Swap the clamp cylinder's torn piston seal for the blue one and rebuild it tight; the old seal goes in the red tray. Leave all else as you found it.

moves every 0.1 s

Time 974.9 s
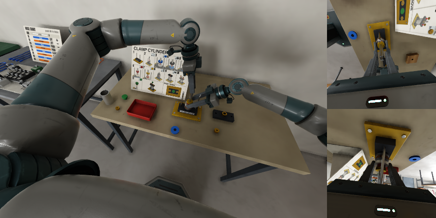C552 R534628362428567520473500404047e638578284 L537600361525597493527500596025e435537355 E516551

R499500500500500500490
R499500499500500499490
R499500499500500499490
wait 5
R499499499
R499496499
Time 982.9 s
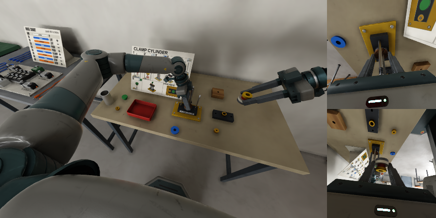C551 R584589335429567520473500404047e662559244 L538632361536593490527500596047e429561356 E516551

L499478499
L499460499e501475502
Re500497502 L498447499
L499439499
L499434499
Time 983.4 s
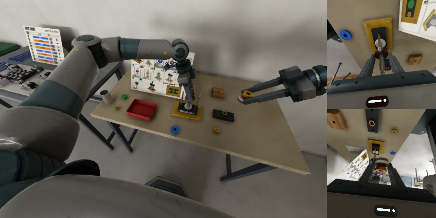C552 R584587335429567520473500404047e662557243 L538614361536593490526500596047e429549356 E516551

L498435498
L499435499
L498440499
L495449499
L487467499
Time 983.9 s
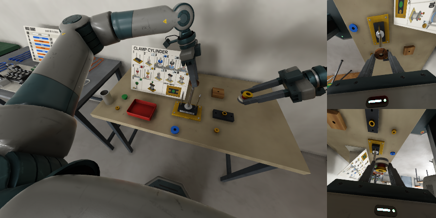C551 R584588335429567520473500404047e662557244 L537586361536593490526500596047e429535355 E516551

L477487499
L465507499
L454521500
L446529500
L444532499
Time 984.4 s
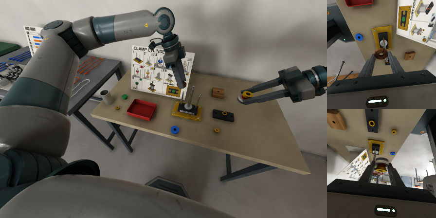C551 R584588335429567520473500404047e662557244 L520591361536593490526500596047e415538352 E516551

L443532499e447519485
L443533499
L443533499500500500500
L444533499
L443533499
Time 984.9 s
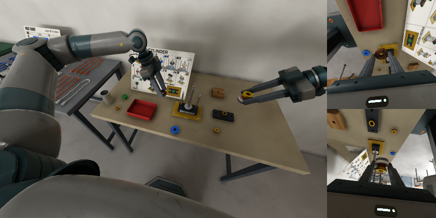C551 R584588335429567520473500404047e662557244 L495606361536593490526500596047e391547344 E516551

L443532499
L443533499
L444533499e460514470
L448533499e466512472
L456534499e473511476
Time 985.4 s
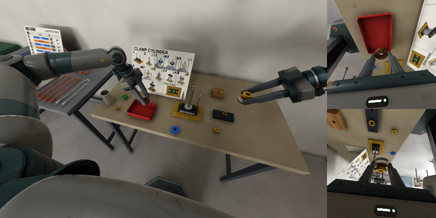C551 R584588335429567520473500404047e662557244 L471622361537593490527500596047e372555330 E516551

L469532499e483510484
L483526499
L494517499
L499508499
hold
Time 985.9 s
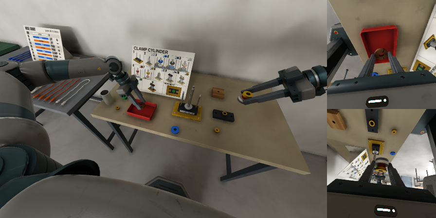C551 R584588335429567520473500404047e662557244 L465631361536593490526500596047e367558325 E516551

hold
hold
L499511499
L499522499
L500529499
L500527500
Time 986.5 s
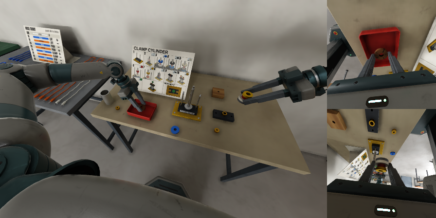C551 R584588335429567520473500404047e662557244 L465637361536593490527500596047e367560326 E516551

L500521499
L500514499
hold
hold
hold
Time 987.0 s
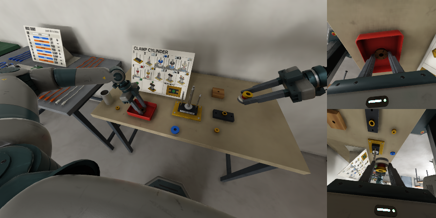C551 R584587335429567520473500404047e662557244 L465643361536593490526500596047e368563326 E516551

L499500499500500500514
L499500499500500500513
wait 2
L500499499
hold
L500497499
L500486499
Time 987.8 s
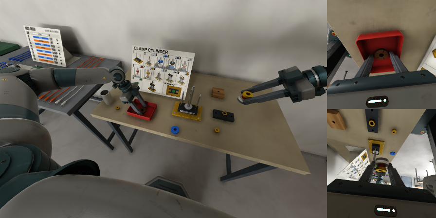C551 R584588335429567520473500404047e662557244 L465643361536593490526500596060e368563326 E516551

L500473499
L503464497
L508462493
L519473485e510489510
L531485477
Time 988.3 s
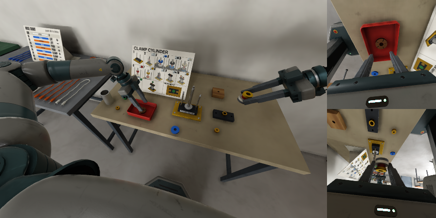C551 R584587335429567520473500404047e662557244 L469630358536593491526500596060e368558327 E516551

L542495470
L547500466
L550502464
L551503463
L551503463e544506528
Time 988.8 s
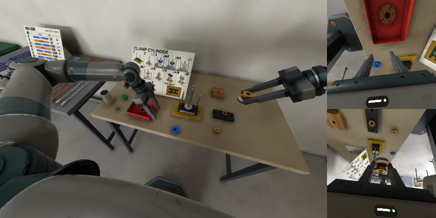C551 R584587335429568520473500404047e662557244 L491630343536593490526500596060e381560337 E516551

L551503463e549505528
L551502463
L549503464
L542508469
L533513476
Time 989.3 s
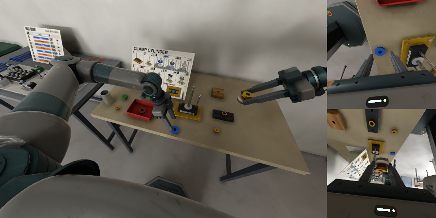C551 R584588335429567520473500404047e662557244 L512633329536593490526500596060e403564349 E516551

L520517484
L509518492
L502513497
hold
hold
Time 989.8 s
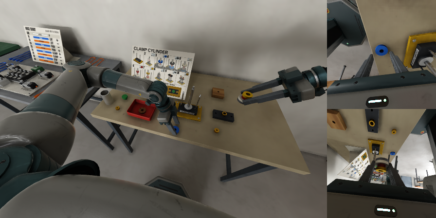C551 R584588335429567520473500404047e662557244 L516639326536593490526500596060e409570350 E516551

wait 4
L498499500
hold
hold
hold
L499499500500500500504
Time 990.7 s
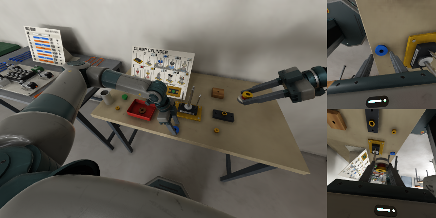C551 R584588335429567520473500404047e662557244 L516639326536593490526500596060e409570350 E516551

hold
hold
hold
L499500499
L500505499
L500511500
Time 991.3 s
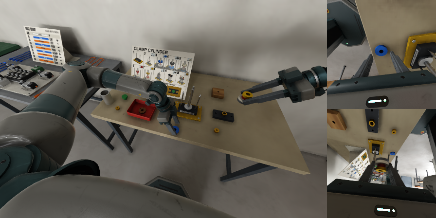C551 R584588335429567520473500404047e662557244 L516640326536593490526500596064e409570350 E516551

L500514500e502507499
L499513500e501506499
L499508499
hold
hold
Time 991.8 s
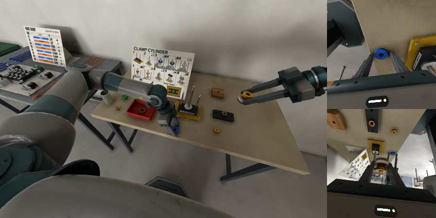C551 R584588335429567520473500404047e662557244 L516644326536593490526500596064e409572350 E516551

hold
L499499499500500500460
L499499499500500500460
L499499499500500500460
L499499499500500500490
L499499499500500500490
L499499500500500500490
L500492501
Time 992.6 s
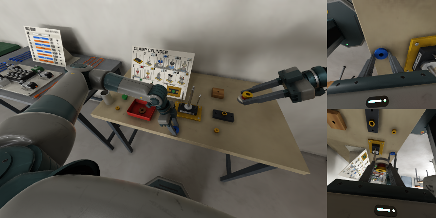C551 R584588335429567520473500404047e662557244 L516644326536593490526500596047e409572350 E516551

L501479502
L503464506
L507452512
L511445518e509464507
L514442522e511462507
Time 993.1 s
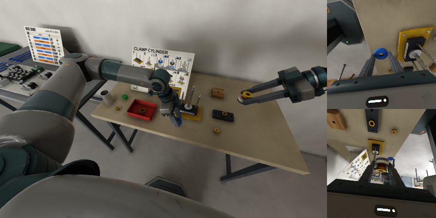C551 R584588335429567520473500404047e662557244 L519627332536593490526500596047e411563352 E516551

L514442523e513463506
Re499502504 L515442524e513465505
L514442524e513467504
Re499503502 L515441524e515467502
L516443525e518468502
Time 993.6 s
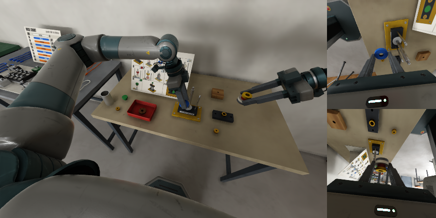C551 R584589335429567520473500404047e662556243 L526601343536593490526501596047e417547354 E516551

L517447528
L520452532
L523464537
L522480536501500499500
L518499529
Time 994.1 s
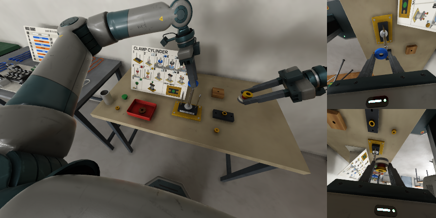C551 R584588335429567520473500404047e662557244 L536584358536593489527501596047e427536355 E516551

L511512519
L504518509
L500514503
hold
L498502499
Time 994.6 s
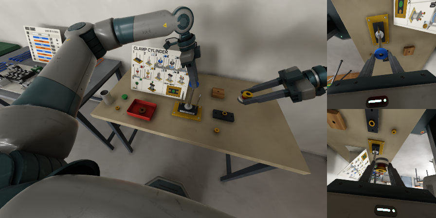C551 R584587335429567520473500404047e662557244 L538590362536593490527500596047e430540355 E516551

hold
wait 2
L499500499
hold
L500501499
L500501499
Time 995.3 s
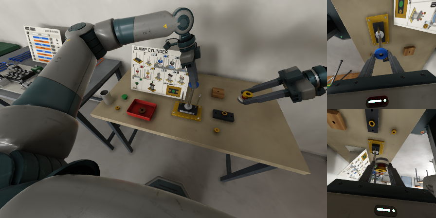C551 R584588335429567520473500404047e662557244 L538590362536593490527500596047e430540356 E516551

L499506498
L499511498
L498513499
L499511500
L499508500
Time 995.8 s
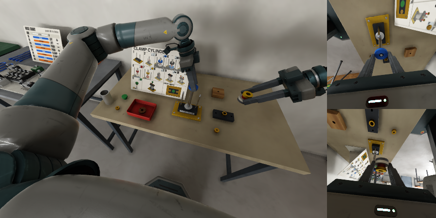C551 R584588335429567520473500404047e662557243 L538595361536593490527500596047e430543356 E516551

L499507499
hold
L498502499
hold
hold
hold
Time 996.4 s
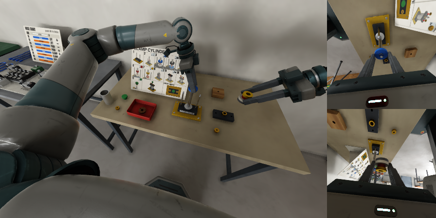C551 R584588335429567520473500404047e662557244 L538597361536593490527500596047e430544356 E516551

L499512499
L499527499
L499542499e501522501
L499549500
L498552499
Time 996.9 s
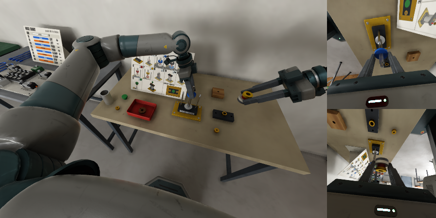C551 R584588335429567520473500404047e662557243 L538609361536593490527500596047e430551356 E516551

L498552498
L499546499
L499539499
L499527499
L498518499
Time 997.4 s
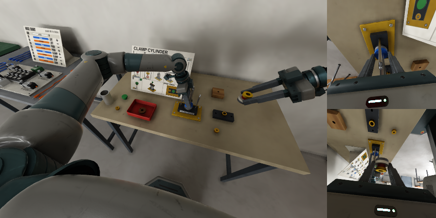C551 R584588335429567520473500404047e662557243 L538630361536593490527500596047e429562355 E516551

hold
L498503499
hold
hold
L499500499500500500533
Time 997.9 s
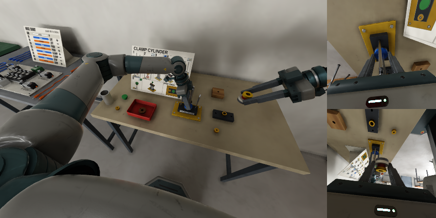C551 R584588335429567520473500404047e662557244 L538632361536593490527500596053e429564355 E516551

hold
hold
hold
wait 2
L496492500
L491480502
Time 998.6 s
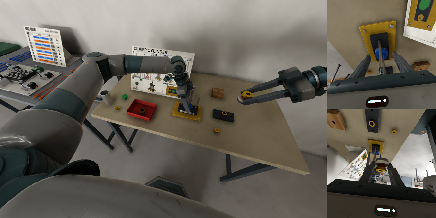C551 R584588335429567520473500404047e662557243 L538630361536593490527500596080e429563355 E516551

L482469504500501500500
L471465505500503501500
L459470506501506502500
L446481507501509504500e465484494
L437490507502512505500
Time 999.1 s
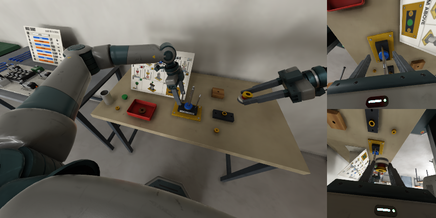C551 R584588335429567520473500404047e662557244 L522619364533594489534499594080e418556354 E516551

L433495508502513506500
L432496508502513505500
L432496508502513505500
L432496508502514505500
L432496508503514506500e463491484
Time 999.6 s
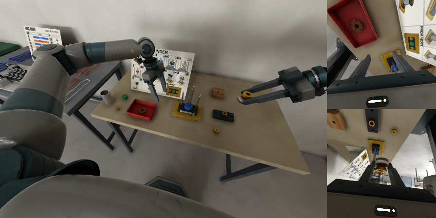C551 R584588335429567520473500404047e662557243 L492617368523596487553499585080e398553347 E516551

L432496509503513506500
L433496509503513505500
L433496509503513505500
L433496509504513505500
R493498503 L433496509504513505500
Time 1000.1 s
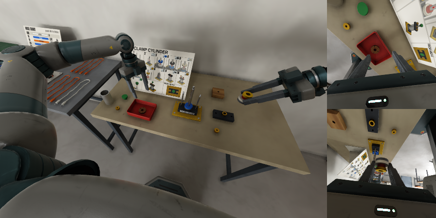C551 R584588335429567520473500404047e662557243 L462616372513598488569499572080e381551338 E516551

R482497509 L433496509504513505500
R467495517 L433496510504513504500e471495476
R455494523 L433496510504513504500
R448493528 L433496510505513504500
R445493529 L433495509505513504500
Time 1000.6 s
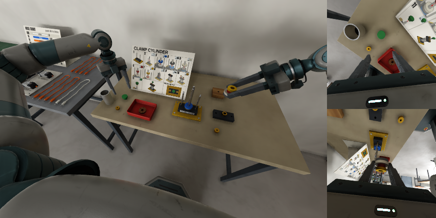C551 R570586343429568519473500404047e658557257 L436614376507599492581499558080e367549325 E516551

R444492529 L434495509505513504500
R445493529e475496550 L434495510505513503500
R445493529e472492550 L440499509505512503500
R446493529 L449504507504511503500
R452497525 L464511504503508502500
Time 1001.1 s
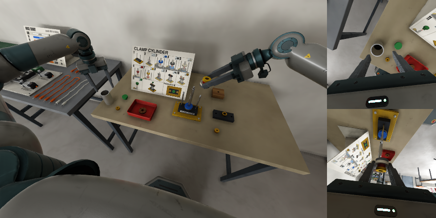C551 R543584358429568519474500404047e647555279 L406615380501600499592499540080e356550313 E516551

R463504520 L480516502
R476512513 L492515501
R489516506 L499509499
R497513501
R501507499
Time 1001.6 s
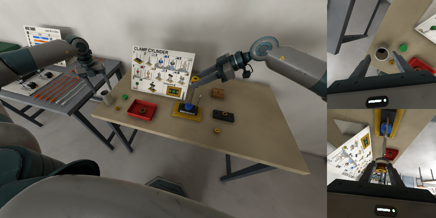C552 R534589362429568520473500404047e640557288 L403620381501600500592499538080e354551310 E516551

hold
hold
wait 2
L501498499
hold
R502499498 L503497499
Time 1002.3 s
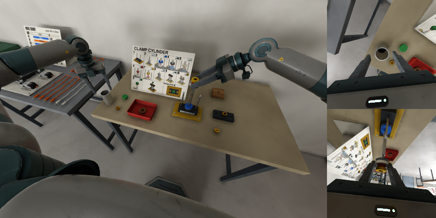C552 R534589362429568520473500404047e640557288 L403620381501600500592499538080e354551310 E516551

R503499498
hold
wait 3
R500499498
hold
R500500498
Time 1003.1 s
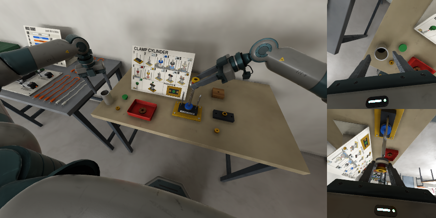C551 R535589362429568520473500404047e640558287 L403619381501600500592499538080e355551310 E516551

R501501498
R501506498
R501510498
R500512498
R500511499
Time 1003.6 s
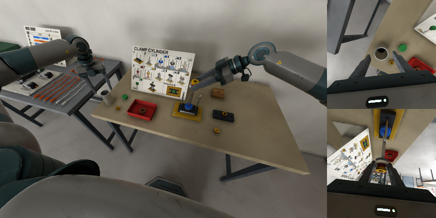C551 R535593362429567520473500404047e641559287 L403619381501600500592499538080e355551310 E516551

R501509499
R501507498
hold
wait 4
R500499499
hold
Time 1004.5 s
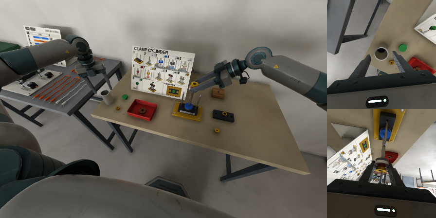C551 R535596362429568520473500404047e641561287 L403619381501600500592499538080e354551310 E516551

hold
hold
R500504498
R500510498
R500514498
R501515499
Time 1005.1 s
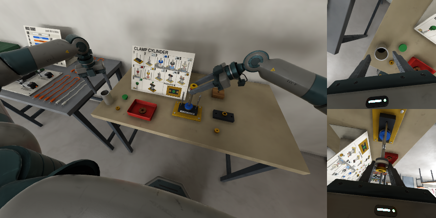C551 R535599362429568520473500404047e640563287 L403619381501600500592499538080e354551310 E516551

R501515499
R501516499
R500522499
R500530499e498515499
R500540498e498521497
